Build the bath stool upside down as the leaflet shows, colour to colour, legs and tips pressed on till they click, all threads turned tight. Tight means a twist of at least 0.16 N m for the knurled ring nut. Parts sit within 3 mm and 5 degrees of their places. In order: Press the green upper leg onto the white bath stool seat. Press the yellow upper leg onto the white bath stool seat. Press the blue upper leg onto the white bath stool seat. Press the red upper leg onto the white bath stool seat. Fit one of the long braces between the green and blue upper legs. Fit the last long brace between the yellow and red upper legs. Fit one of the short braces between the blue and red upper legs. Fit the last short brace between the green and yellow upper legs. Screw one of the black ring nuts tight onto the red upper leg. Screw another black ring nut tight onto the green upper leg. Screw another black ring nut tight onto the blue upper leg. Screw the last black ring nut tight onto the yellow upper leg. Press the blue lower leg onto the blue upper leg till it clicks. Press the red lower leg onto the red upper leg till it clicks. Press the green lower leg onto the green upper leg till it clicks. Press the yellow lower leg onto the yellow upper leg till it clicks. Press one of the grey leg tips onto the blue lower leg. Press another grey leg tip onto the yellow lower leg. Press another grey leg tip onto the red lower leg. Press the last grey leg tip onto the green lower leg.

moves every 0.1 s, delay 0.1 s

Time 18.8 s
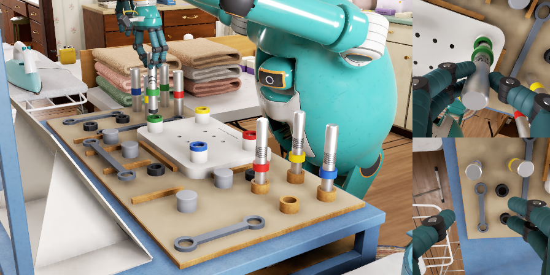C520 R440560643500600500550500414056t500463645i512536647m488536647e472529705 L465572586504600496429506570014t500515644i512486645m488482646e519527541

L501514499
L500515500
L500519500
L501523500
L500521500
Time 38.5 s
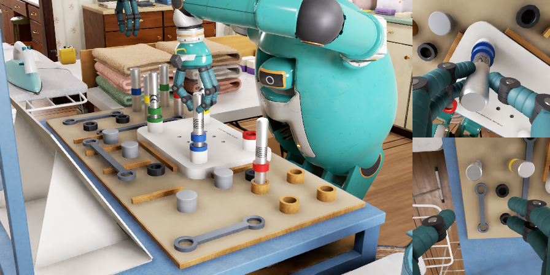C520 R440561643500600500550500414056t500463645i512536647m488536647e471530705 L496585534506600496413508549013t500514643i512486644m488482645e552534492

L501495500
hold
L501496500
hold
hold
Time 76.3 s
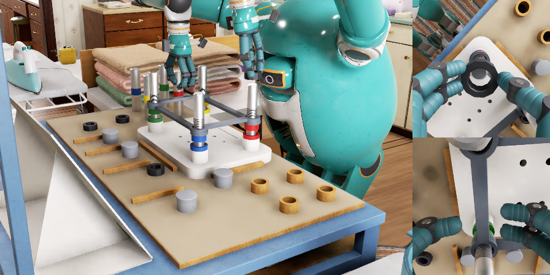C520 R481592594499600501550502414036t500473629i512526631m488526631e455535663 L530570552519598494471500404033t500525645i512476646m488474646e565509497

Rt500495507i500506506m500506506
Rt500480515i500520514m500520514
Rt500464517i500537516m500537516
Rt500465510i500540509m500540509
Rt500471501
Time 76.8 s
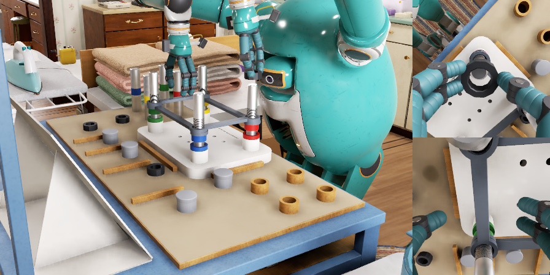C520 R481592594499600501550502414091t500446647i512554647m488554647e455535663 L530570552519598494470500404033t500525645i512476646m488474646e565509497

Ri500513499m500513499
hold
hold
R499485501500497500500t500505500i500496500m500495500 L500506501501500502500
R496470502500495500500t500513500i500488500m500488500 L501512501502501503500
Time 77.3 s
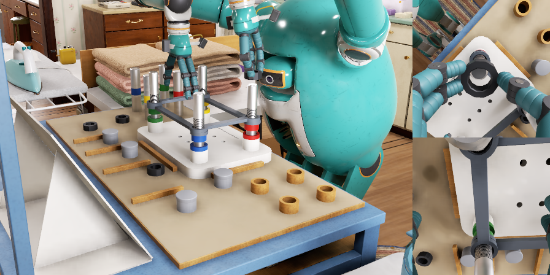C520 R481592594499600501551502414126t500425645i512574647m488574647e455535663 L530570552518598494470500404033t500525645i512476646m488474646e565509497

R488463507500492500500t500512500i500489500m500488500 L501514501
R479464513500490500500t500510500i500490500m500489500 L500515500
R467478521500489500500t500507500i500489500m500489500 L500520500
R458496526501489500500t500505500i500489500m500489500 L500526501
R454511529500490500500t500505500i500490500m500489500 L500530501
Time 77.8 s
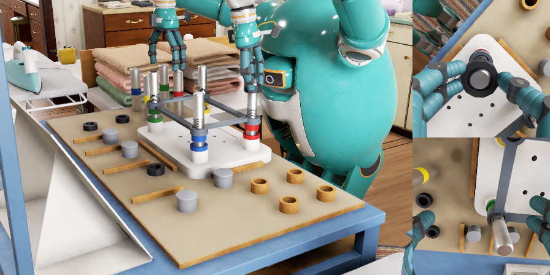C520 R467576602499600501566501425095t500442646i512555647m488554647e458531675 L530581552516599496469501405033t500525645i512476646m488474646e564514495

R453520529500491500500t500506500i500489500m500489500e506512534 L500531500
R454524528500492500500t500507500i500489500m500489500e507509529 L500525500
R455526528500492500500t500508500i500489500m500490500 L500519500
R461530525500492500500t500508500i500496500m500495500 L500510500
R468534520500492501500t500509500i500496500m500497500 Le500498501
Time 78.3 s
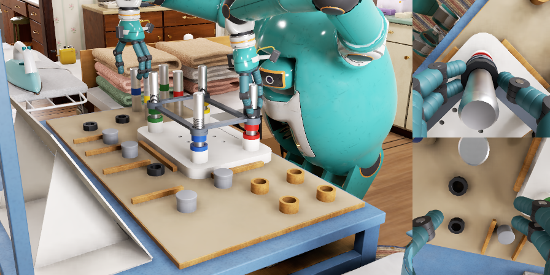C520 R445588616500600500576500435072t500451646i512541647m488540647e460536688 L530592552516599496470501405033t500526645i512476646m488475646e560519493

R477540514500492501500t500509500 Lt500487496i500508498m500511497
R486541508500493500500t500500499i500496499m500496499 Lt500485496i500509498m500512497
R494537503500494500500t500502500i500499500m500499500 Lt500484495i500510498m500513497
R498528500499496501500t500504500i500497500m500497500
R500516500t500512499i500493499m500493499
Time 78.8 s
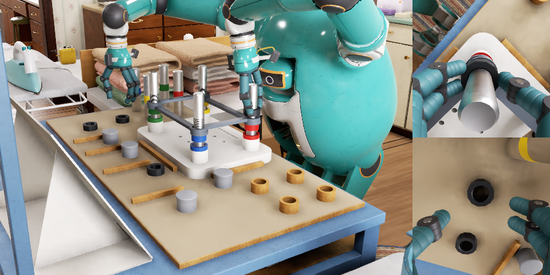C520 R435609622500600500584500446061t500459646i512538647m488537647e460546692 L530592552516599496470501405033t500525645i512476646m488475646e561518494

R500505500500499500500t500502500i500501500m500501500
hold
Ri500504500
R501501500500501500500 Lt500488496i500508498m500510497
R501511502500504500500 L500502500500499500500t500496499i500503499m500503499
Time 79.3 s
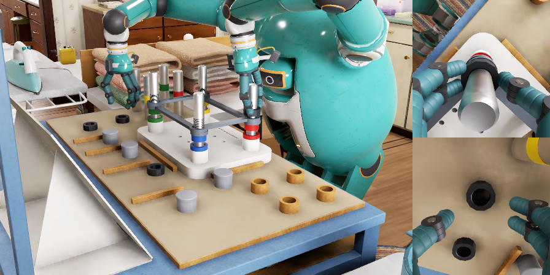C520 R436611622500600500585500447059t500462646i512538647m488537647e460546692 L530592552516599496470501405033t500525645i512476646m488475646e561518494

R501521504500506500500e501504503 L500502500500498500500t500501500i500499500m500499500
R501526503500504500500e500506501 L499502500500498500500t500502500i500498500m500498500
R500525501e499508499 Lt500503500i500497500m500497500
R500516500 L500501500t500504500i500496500m500496500
R500505500 L500499500500500501500t500508500i500490500m500493500
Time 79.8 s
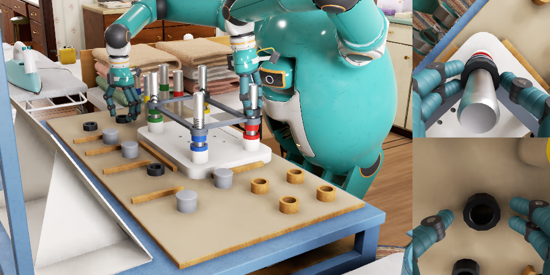C520 R436622623500600500582500442059t500461646i512538646m488538647e460549692 L530593552516599496472501404039t500529645i512474646m488472646e561518494

R500500500 L501498500501501505500i500492500
L501497500502502509500
L501497500503501510500
L501499499503500510500
L500500500502499506500
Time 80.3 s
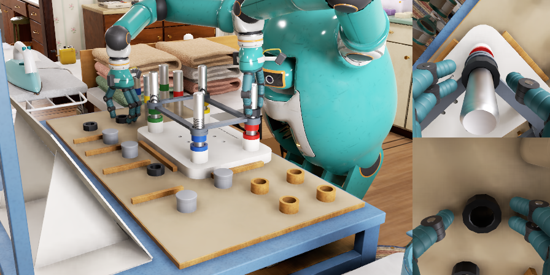C520 R436622623500600500582500442059t500461646i512538646m488538647e460550692 L530592552503600499470500405053t500536645i512465646m488466646e566518492

hold
L500500500500500500500
hold
Rt500504500i500496500m500496500 Lt500496501i500504501m500504501
R500501500t500512500i500488500m500488500 L500500500500501500500t500489501i500511501m500511501
Rt500512500m500488500 L500500500500502500500t500488500i500512500m500512500
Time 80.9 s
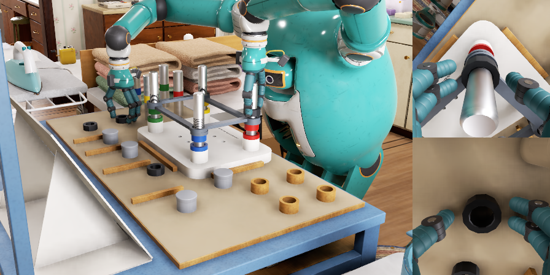C520 R436622623500600500582500442056t500463646i512536646m488536647e460550692 L530592552500600500470500404050t500534645i512467647m488467647e569518490

Rt500512500i500488500m500488500 Lt500497499i500503499m500503499
R500501500t500504499i500498500m500497499 Lt500492497i500506498m500506498
Rt500508498i500494499m500494499 Lt500486495i500510497m500510497
R500498500t500514495i500491497m500490497 L500500500500502500500t500483495i500513497m500513497
R500485500t500516495i500488497m500487497 L500500500500512500500
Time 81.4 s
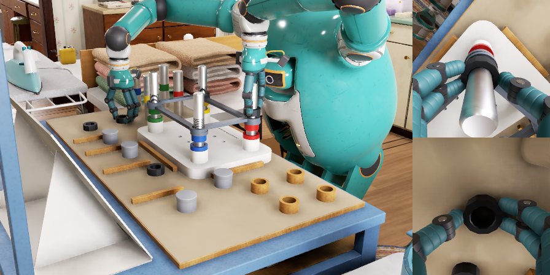C520 R436623623500600500582500442034t500475645i512526646m488526646e460550692 L530592552500600500468500405033t500525645i512475646m488475646e569518490

R500470500500499500500t500516495i500487497m500486497 L500500500500524500500
R502456497500496500500m500486496 L500500500500537500500
R504448495500492500500m500487496 L499500501500548501500e498506498
R507445491500485500500 L500500501500553501500
R511446486501477500500e498481488 L500500501500555501500
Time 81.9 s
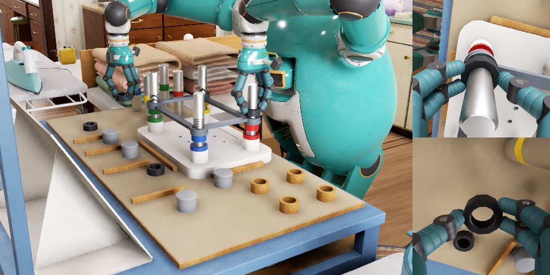C520 R437602621500600500586500450032t500475645i512525646m488525646e461544693 L530592552499600500419500442033t500525645i512475646m488476646e568521489

R515451480501469500500 L500500501500555500500
R518459475500462500500 L500500501500555500500
R519471474500459500500 L500500501500555501500e498506499
R519478474500458500500 L500500501500554501500
R520482474500458500500e494494473 L500500501500554501500
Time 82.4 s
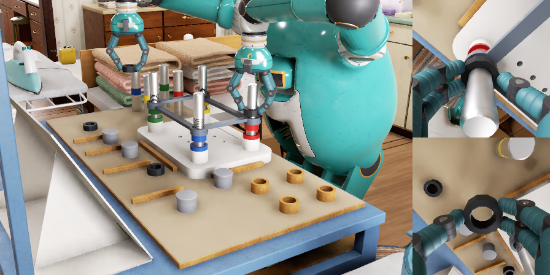C520 R448579608500600500598500522032t500475645i512525646m488525646e458536680 L530592553499600500413499549033t500525645i512476646m488476646e567526488

R520484474500458500500e495494473 L500500501500554500500
R520486474500458500500e495497471 L501500501500554500500
R519487474500458500500e497494472 L501500500500554501500
R520486473500458500500e500487472 L501500500501555501500
R520486474500459500500e501488473 L501500500501555500500
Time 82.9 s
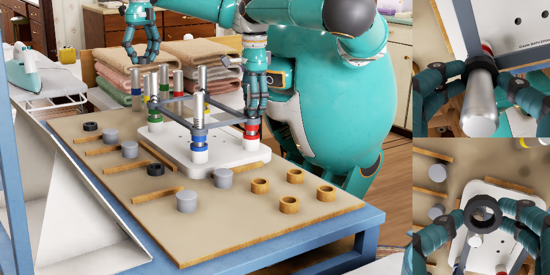C520 R459570593500600500553500585032t500475645i512525646m488525646e456532665 L530592553499600500496500600033t500525645i512475646m488475646e566530487

R517490477500464500500e500496475 L500500500500554500500
R514495481500470500500e500499479 L500500500500554501500
R508507489499481500500 L501500500500554501500
R504516495499492500500 L501500500500555500500
R501513499500498500500 L500500500500555500500e498508499
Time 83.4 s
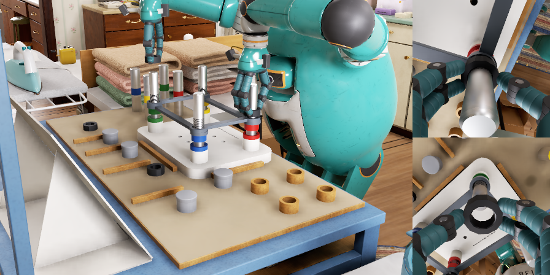C520 R465571585500600500510500600032t500475645i512525646m488525646e456533656 L530592553499600500583501556033t500525645i512475646m488475646e564535486

L500500500501555500500
L500500500500555500500
L500500500500555500500e498507499
L500500500500554500500
L500500500500553500500
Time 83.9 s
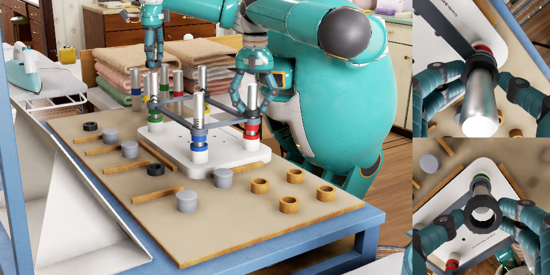C520 R465572585500600500509500600032t500475645i512525646m488525646e456533656 L530592552499600500595501468033t500525645i512475646m488475646e564538485

L500500500500545500500
L500500500500533500500e499503500
L500500500500518500500
L500500500500506500500
hold
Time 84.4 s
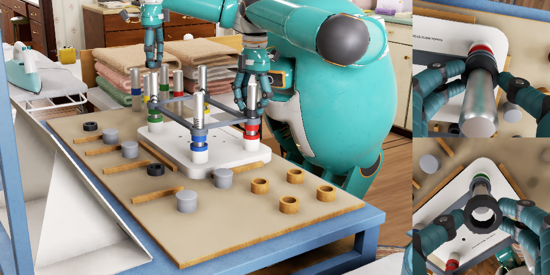C520 R465572585500600500510500600032t500475645i512525646m488525646e456533656 L530593552499600500559501419033t500525645i512475646m488476646e563541485

hold
R500505498501500499500 L501500501500499500500t500493498i500506498m500506498
R500511497502500499500 L501500501500498500500t500501500i500501500m500501500
R500513498 L500500500t500501500i500498500m500499500
R500514499 Lt500502500i500497500m500497500
R500520500 Lt500503500i500496500m500496500
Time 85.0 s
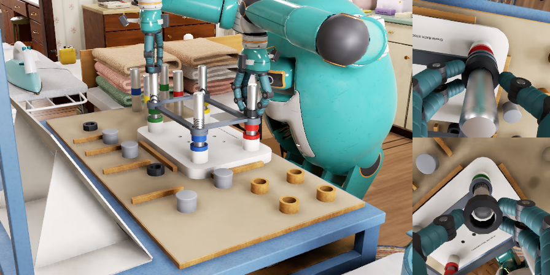C520 R465576584501600502510498600032t500475645i512525646m488525646e455535655 L530593552499600500560501420036t500527645i512475646m488475646e563541485

R500527500 L500500500500498500500t500508500i500492500m500491500
R500529500 L500500500500488500500
R500528500e498511503 L500500500500476500500
R500524500e499507502 L501500501500462500500i500497500
R500517500e499507502 L501500501500452499500
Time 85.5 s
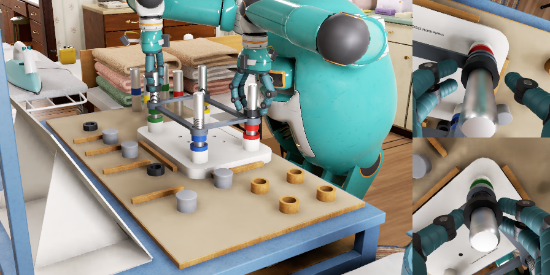C520 R465589584500600502509498600032t500475645i512525646m488525646e454542656 L530593552499600500574501432052t500535645i512467646m488466646e563541485

R500508500 L500500500500447499500
L499500500500445500500e503491500
R500501500 L500499500500446500500
L500500500500446499500t500501500e503489501
L499500501500445499500
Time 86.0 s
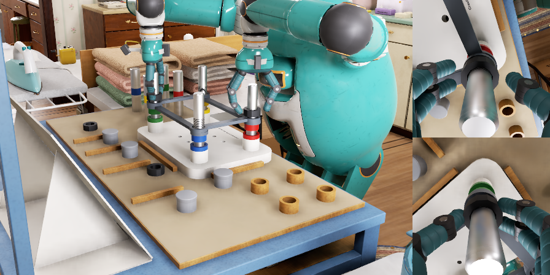C520 R465594584500600502510498600032t500475645i512525646m488525646e454544656 L530592553499600500597501522053t500535645i512465646m488465646e564536486

L499500501500446500500
L500500500500445500500
L500500500500445500500e503491501
L499500500500446500500
L499500500500446499500
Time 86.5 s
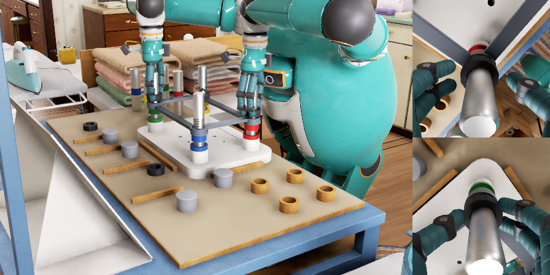C520 R465594584500600502510498600032t500475645i512525646m488525646e454544656 L530593553499600500521500598054t500536645i512465646m488465646e565531487

L499500500500446499500e502491501
L499500500500446500500
L499499500500446500500
L500500499500446499500e501492502
L500500499500445499500
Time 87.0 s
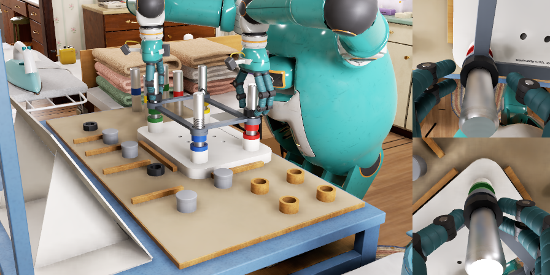C520 R465594584500600502510498600032t500475645i512525646m488525646e454544656 L530592553499600500435499576054t500536645i512465646m488465646e566528487

L499500499500445500500
L499500499500445500500e502491504
L500500500500446499500
L500500500500445499500
L500499499500446500500e504491502
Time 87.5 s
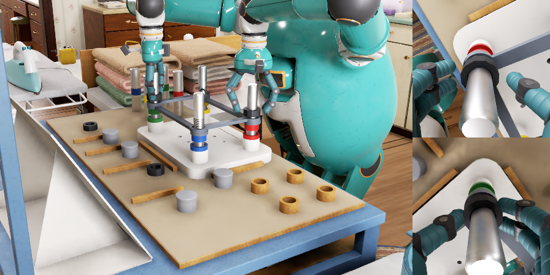C520 R465594584500600502510498600032t500475645i512525646m488525646e454544656 L530593553500600500401500484054t500536645i512465646m488465646e567523489

L500500499500446500500
L500500499500445500500
L500500500500445499500e502491503
L501500500500447499500
L500500500500456500500
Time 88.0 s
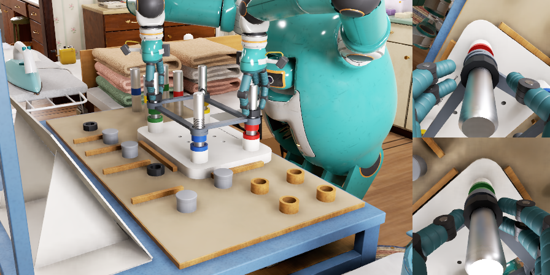C520 R465594584500600502510498600032t500475645i512525646m488525646e454544656 L530592552500600500472500404054t500536645i512465646m488465646e569518490

L500500500500467500500
L500500500500482500500
Ri500487496
hold
L500500499500500500500
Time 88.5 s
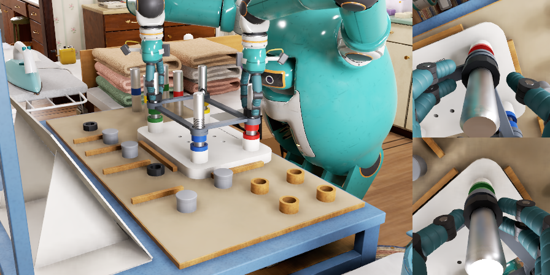C520 R465594584500600502510498600032t500475645i512525646m488525646e454544656 L530592552499600500513500401054t500536645i512465646m488465646e569517491

R500501500500502500500 Lt500496500i500504500m500504500
R500501500500512500500 L500500500500501500500t500488500i500512500m500512500
R499501500500525500500 L500500500500502500500
R499501500500540499500 Lt500498500i500502500m500502500
R499501500500550499500e501494502 Lt500494499i500504499m500504499
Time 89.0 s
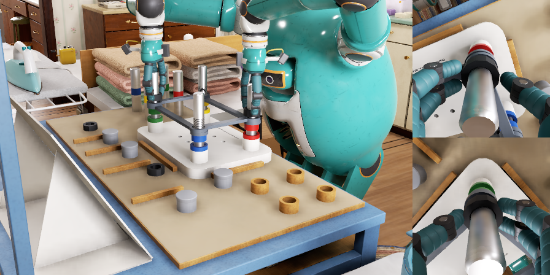C520 R465594584501600502534498594032t500475645i512525646m488525646e454544657 L530592552499600500511500401036t500527645i512474647m488474647e569517491

R499501501500555500500 Lt500488496i500509497m500509497
R499501501500555500500 L500500500500502500500t500484495i500512497m500512497
R499501501500554500500 L500500500500512500500
R499501501500555500500 L499500500500524500500t500485495i500512497m500512497
R499501501500555499500e501493504 L499500500500538500500e499503499
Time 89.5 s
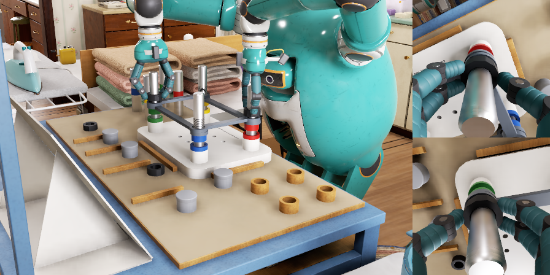C520 R465594584502600500595498531032t500475645i512525646m488525646e454542658 L530593552499600500504500400033t500525645i512475646m488475646e569518490

R499501501500555499500 L499500500500549500500
R500501502500556500500 L500500501500553500500
R500501502500555500500 L500500501500554500500
R500501501500555499500e501494502 L500500501500555501500e498506498
R500501501500555499500 L500500501500555501500
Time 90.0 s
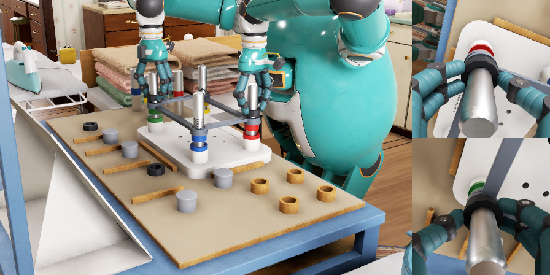C520 R465594585501600498576498435032t500475645i512525646m488525646e454539660 L530593552500600500426500433033t500525645i512475646m488475646e568522489

R501501501500555500500 L500500501500554500500
R501501501500555500500e502493500 L500500500500554500500e499506499
R501501501500555499500 L500500501500555500500
R501501501500554499500 L500500501500554501500
R501501500500554499500 L500500501500554501500
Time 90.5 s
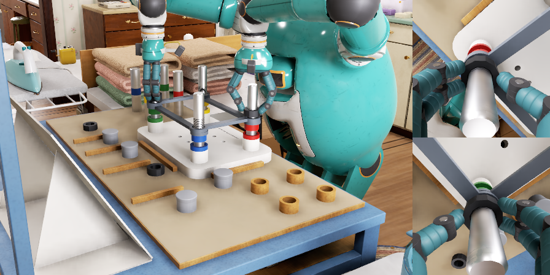C520 R465594585499600498482498402032t500475645i512525646m488525646e455535660 L530593553500600500404500529033t500525645i512475646m488475646e567525488

R501501500500554500500e502492497 L500500500500555501500e499506498
R501501500500555500500 L500500501500555500500
R501501500500555500500 L501500500500554500500
R501501500500555499500 L501500500500555500500e498507499
R501501500500554499500e502493496 L501500500500554501500
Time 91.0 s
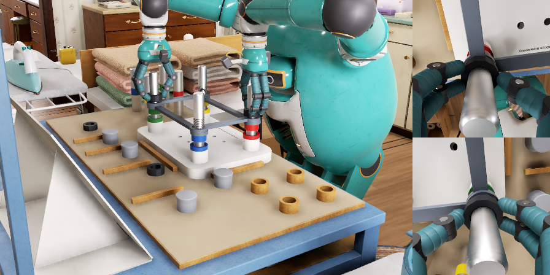C520 R465594585497600499407497464032t500475645i512525646m488525646e456532659 L530593553500600500475500597033t500525645i512475646m488475646e565530487

R501501500501554500500 L501500500501554501500
R501501499501555500500 L500500500501555500500
R500501499500555499500e502494497 L500500500500554500500e497507500
R500501500500553499500 L500500500500554501500
R500501500500544500500 L501500500500555501500
